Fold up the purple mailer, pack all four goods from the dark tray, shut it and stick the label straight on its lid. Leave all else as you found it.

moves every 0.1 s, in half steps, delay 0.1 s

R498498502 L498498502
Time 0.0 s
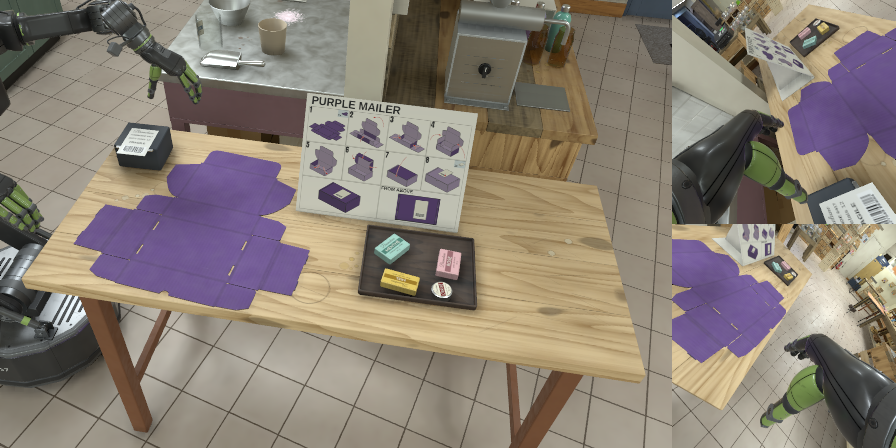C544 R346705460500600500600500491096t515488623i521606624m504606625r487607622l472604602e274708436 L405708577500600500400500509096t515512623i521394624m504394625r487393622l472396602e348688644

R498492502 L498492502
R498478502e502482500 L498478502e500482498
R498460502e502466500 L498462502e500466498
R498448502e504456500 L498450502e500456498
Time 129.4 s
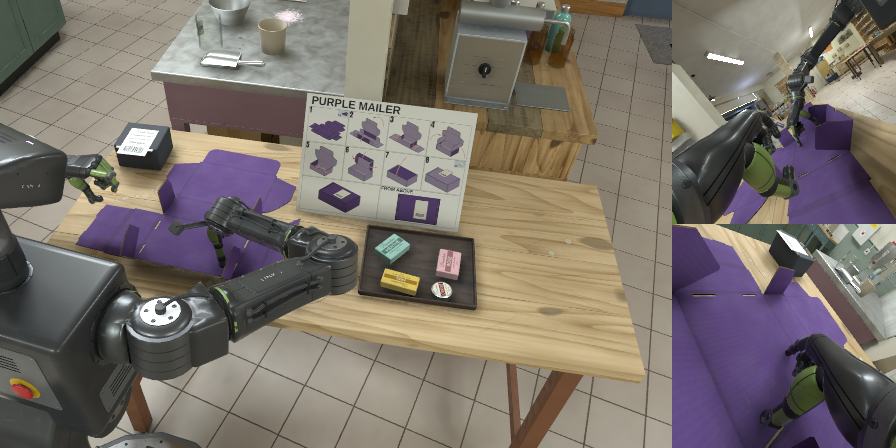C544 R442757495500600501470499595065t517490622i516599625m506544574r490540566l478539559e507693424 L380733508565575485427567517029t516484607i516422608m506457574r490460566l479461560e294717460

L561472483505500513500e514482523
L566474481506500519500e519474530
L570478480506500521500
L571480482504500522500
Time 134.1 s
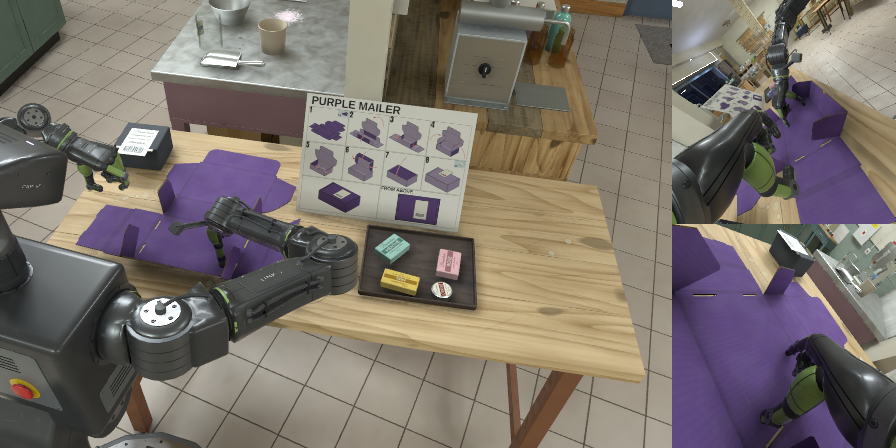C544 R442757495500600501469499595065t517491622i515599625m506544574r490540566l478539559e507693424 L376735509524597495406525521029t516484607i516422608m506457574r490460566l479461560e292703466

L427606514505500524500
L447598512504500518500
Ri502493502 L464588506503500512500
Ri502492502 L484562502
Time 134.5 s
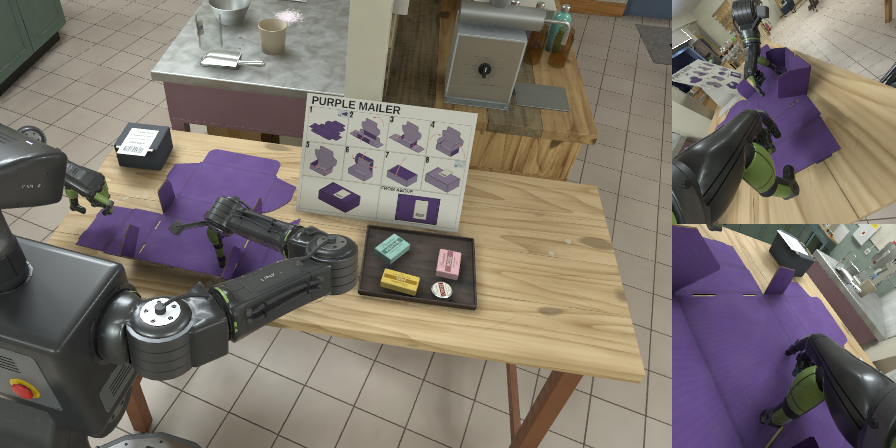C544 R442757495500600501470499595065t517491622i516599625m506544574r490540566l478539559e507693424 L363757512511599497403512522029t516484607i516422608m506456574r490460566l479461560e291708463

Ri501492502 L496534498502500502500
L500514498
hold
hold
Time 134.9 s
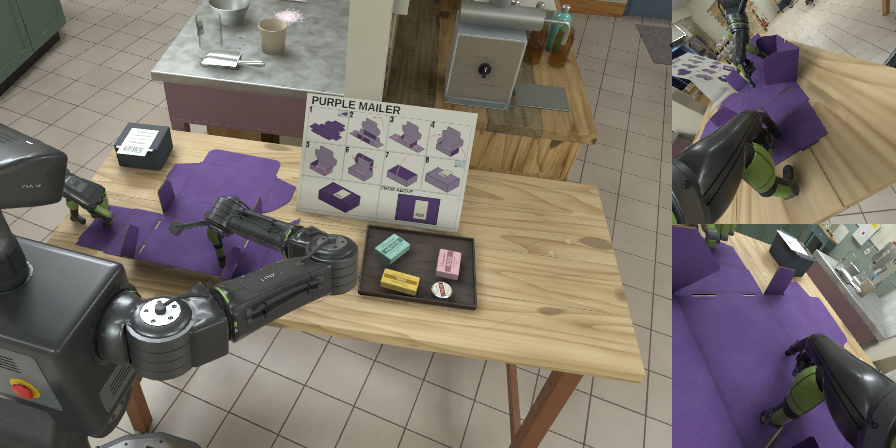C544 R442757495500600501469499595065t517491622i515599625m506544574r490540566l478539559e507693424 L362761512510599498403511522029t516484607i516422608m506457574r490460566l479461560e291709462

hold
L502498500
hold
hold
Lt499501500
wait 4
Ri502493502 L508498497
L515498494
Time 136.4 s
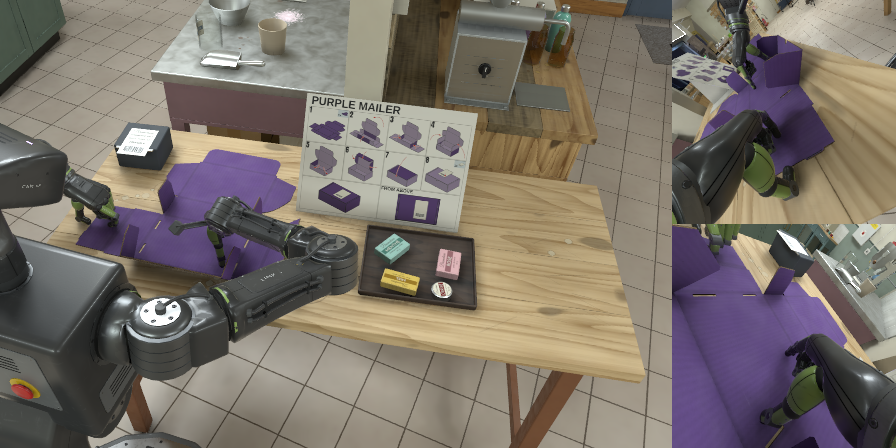C544 R442757495500600501469499595065t517491622i515598626m506544574r490540566l478539559e507693424 L366761511510599498403511522030t516485607i516422608m506457574r490460566l479461560e292710463

Ri502495501 L504490498
L504484498t500499500
L504478498500500496500
L504474498497500492500
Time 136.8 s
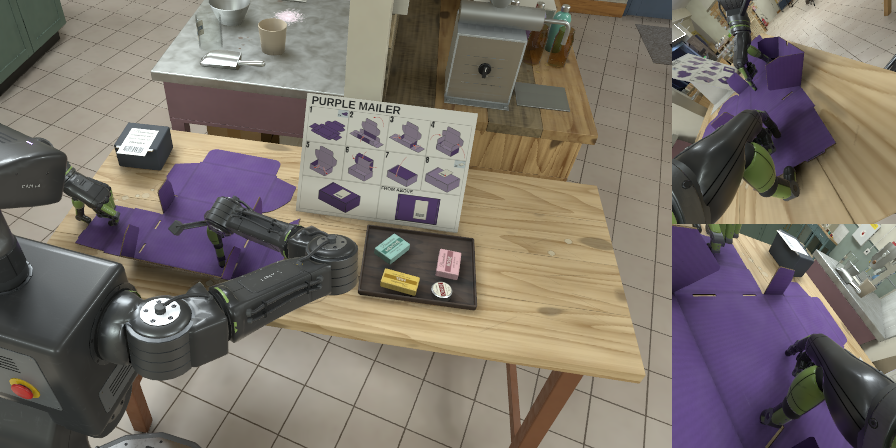C544 R442757495500600501470499595065t517491622i516599626m506544574r490540566l478539559e507693424 L366759511511599498403512522031t516485608i516422608m506457574r490460566l479461560e292709463

L502476498494500483500t499498499
L502482498493500473500e491504491
L500486498492500467500
L500486500493500469500t500497498
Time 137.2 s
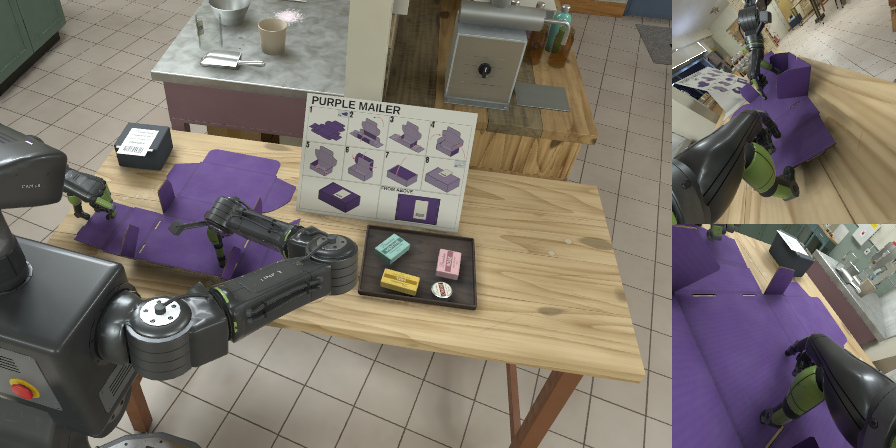C544 R442757495500600501470499595065t517491622i516599626m506544574r490540566l478539559e507693424 L366755511529596493407529521031t516485608i516422608m506457574r490460566l479461560e290710461

L502490498496500480500
Ri502494501
Ri501494501
hold
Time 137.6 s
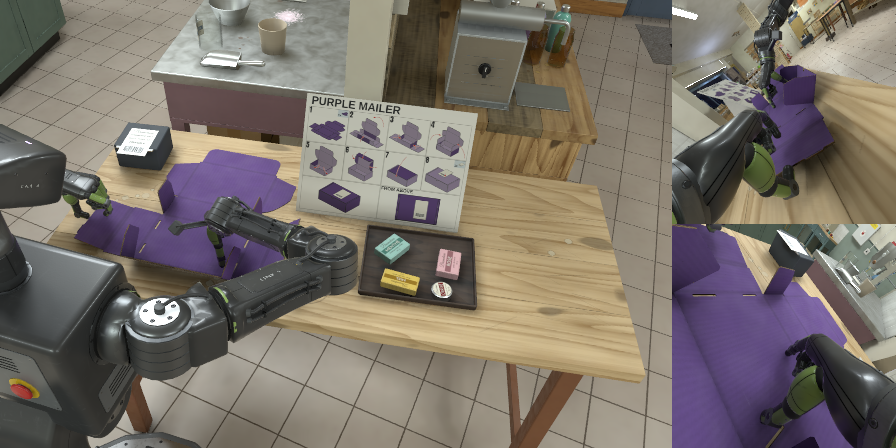C544 R442757495500600501470499595065t517491622i515599625m506544574r490540566l478539559e507693424 L366754511536593492409537520029t516484607i516422608m506457574r490460566l479461560e290711460

Ri501493502
L506496497497500494500
L504492498496500480500
L502488498493502471500
Ri502493501 L500488498492502467500t499499499
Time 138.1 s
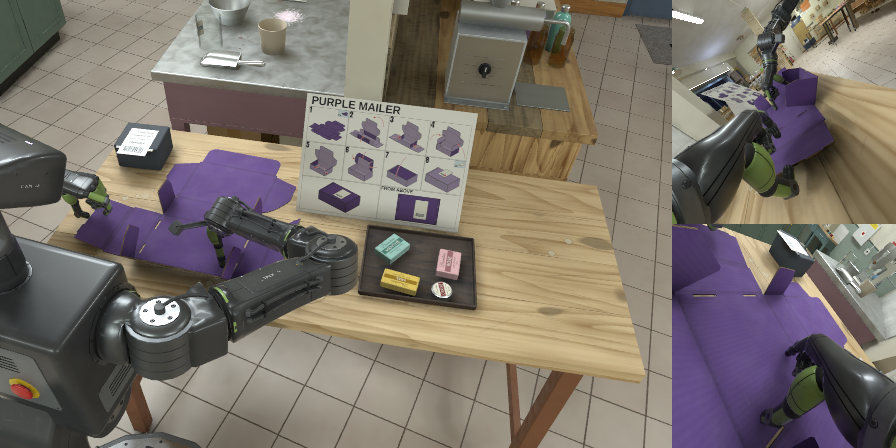C544 R441757495500600501469499595065t517491622i515598626m506544574r490540566l478539559e507693424 L366753511544589490413545520029t516483607i516422608m506457574r490460566l479461560e290714459

Ri502494501 L502490498492500467500
L502490498490500467500
L502490500493500473500t499500500
hold
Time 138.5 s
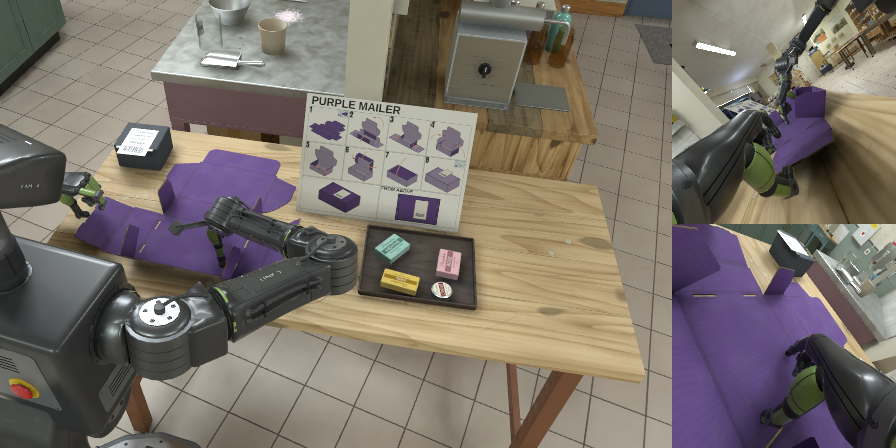C544 R441757495500600501469499595065t517491622i515599625m506544574r490540566l478539559e507693424 L366750511564576485426565516029t516483606i516422608m506457574r490460566l479461560e292719457

Ri502493502 L506498497
Lt499500500
hold
hold
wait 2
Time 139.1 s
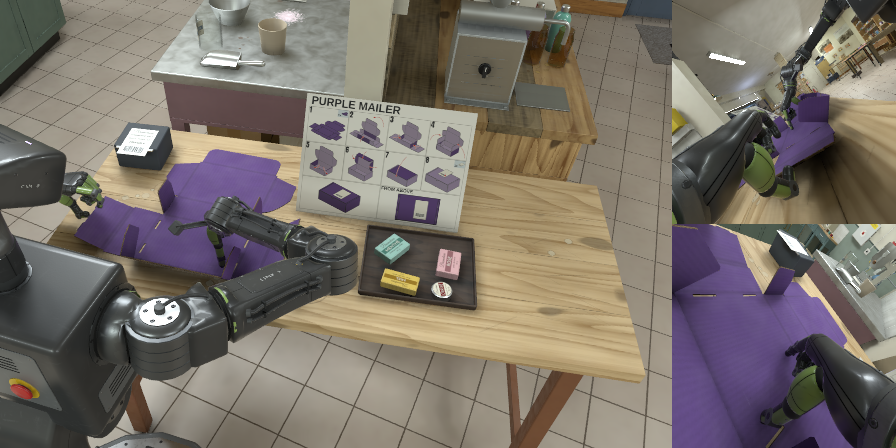C544 R442757495500600501470499595065t517491622i515598626m506544574r490540566l478539559e507693424 L366750511566574485428568516030t516484607i516422608m506456574r490460566l479461560e292719457

Rt502501500i503494501 Lt500500499
hold
Ri503495501 Lt500500499
Lt500500499
Lt500500499
Ri501494502 Lt500500499
Lt500500499
Ri501493501 Lt500500499
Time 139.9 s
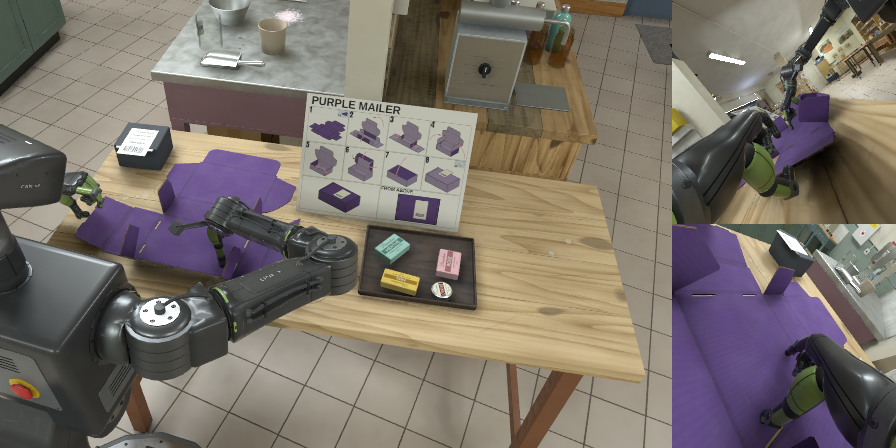C544 R442757495500600502470499595065t517491622i516598626m506544574r490540566l478539559e507693424 L366750511566574485428568516030t516484607i516422608m506457574r490460566l479461560e292719457

Lt500500499
Ri502495501 Lt500501500
Lt500501500
Ri502494502 Lt500501500
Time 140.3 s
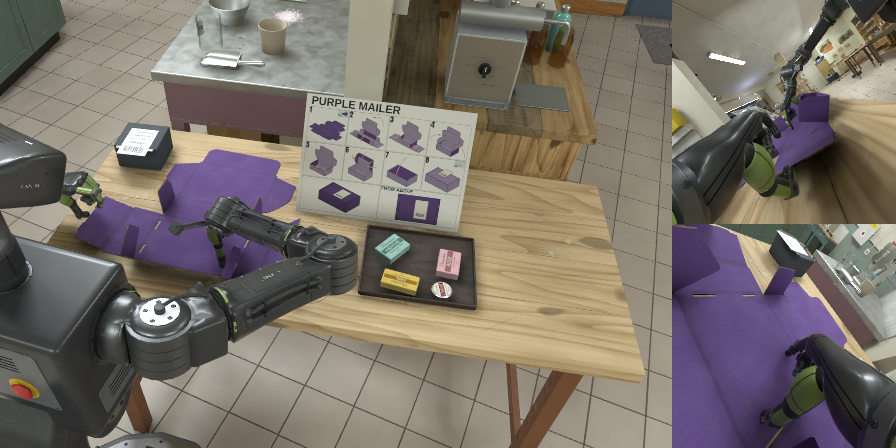C544 R442757495500600502469499595065t518491622i515599626m506544574r490540566l478539559e507693424 L366750511566574485428568516030t516485607i516422608m506457574r490460566l479461560e292719457

Lt500499500
hold
Ri502494501
Ri502495501
Lt500499499
Rt501501500 L506498497
L508490497
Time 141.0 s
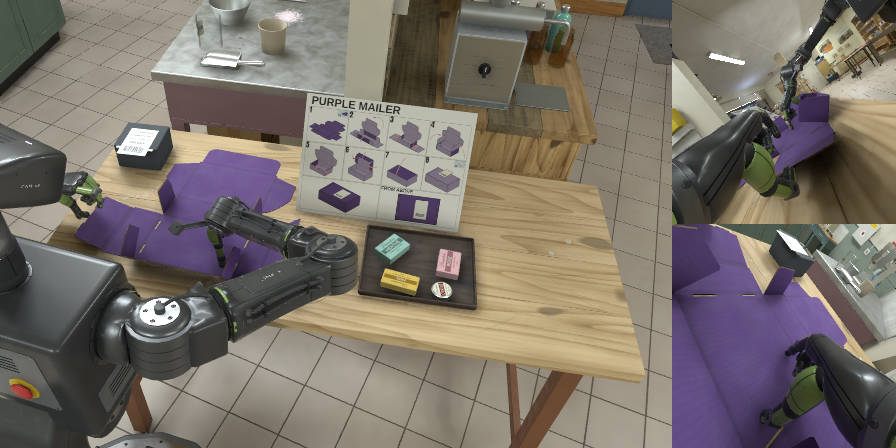C544 R442757495500600502470499595065t518491622i515598626m506544574r490540566l478539559e507693424 L366750511566574485428568516030t516484607i516422608m506457574r490460566l479461560e292719457

L512482497
L513478495
L513478495t499499500
L513478495
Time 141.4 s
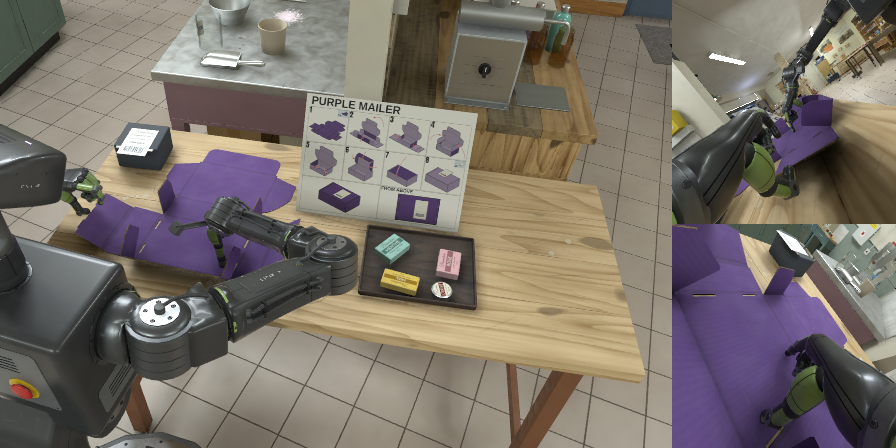C544 R442757495500600502470498595065t518491622i515599626m506544574r490540566l478539559e507693424 L367746511566574485428568516029t516484607i516422608m506457574r490460566l479461560e291718457

L513478495
L514480497e498492504
L516480496e501492506
L516480496e500494504
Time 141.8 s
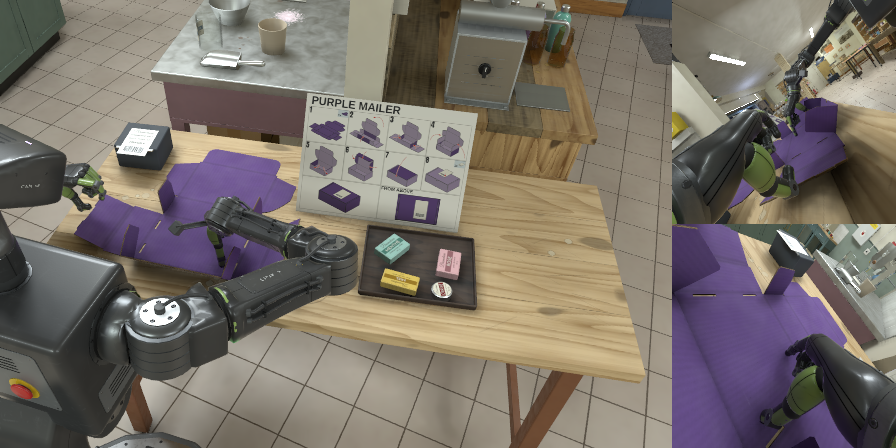C544 R442757495500600502470499595065t518491622i516599626m506544574r490540566l478539559e507693424 L370742510566574485428568516029t515483607i516422608m506457574r490460566l479461560e291716458

L512482497500500498500t500501500e498496502
L513480495
Rt500501500 L515478494
Ri501494501 L512484497
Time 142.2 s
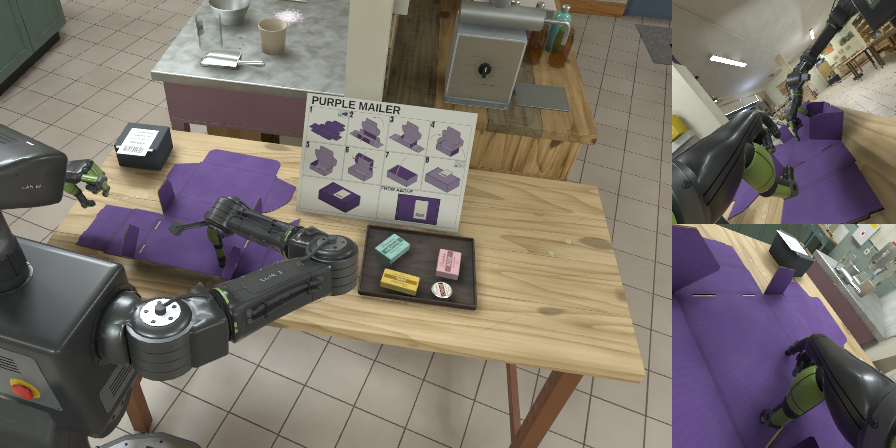C544 R442757495500600502470499595065t518491622i516599626m506544574r490540566l478539559e507693424 L373738509567573485429568516030t516484607i516422608m506457574r490460566l479461560e291716458

hold
Rt500501501
hold
Rt500501501i501493502
L498502498501500506500
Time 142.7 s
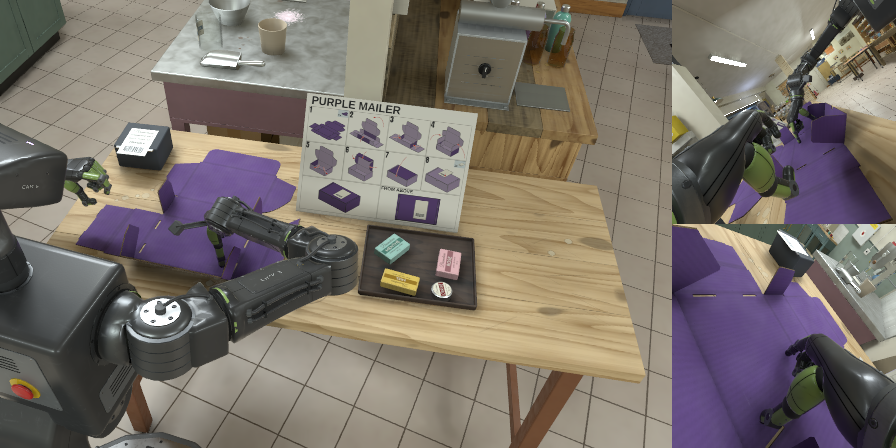C544 R441757495500600501470499595065t518491622i515598625m506544574r490540566l478539559e507693424 L373737509567573485429568516030t516484607i516422608m506457574r490460566l479461560e291715458

L492508501504500516500
Rt500501500 L484516502507500531500
L476526503513500551500
L472540505517500561500
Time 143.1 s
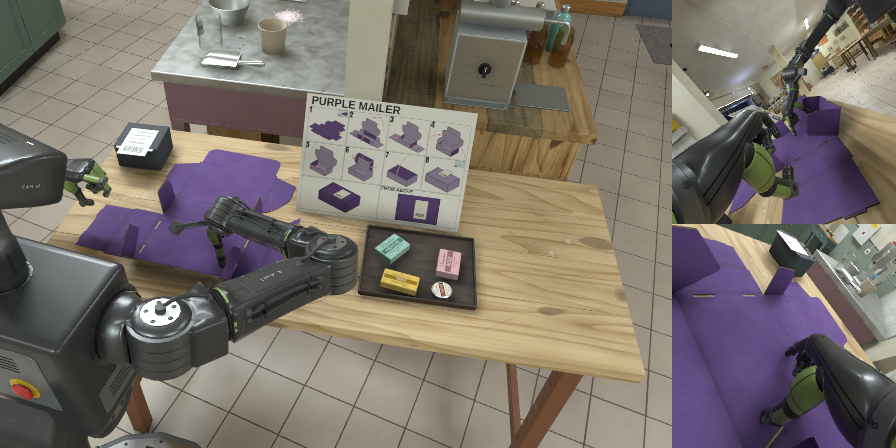C544 R441757495500600501469499595065t517491623i515598626m506544574r490540566l478539559e507693424 L370741510553584487418555518030t516484607i516422608m506457574r490460566l479461560e289711460

Ri502494501 L471554507517500563500
Rt500501500i502495501 L476564505511500551500
L484566504508500533500e509496509
L492558501506500517500
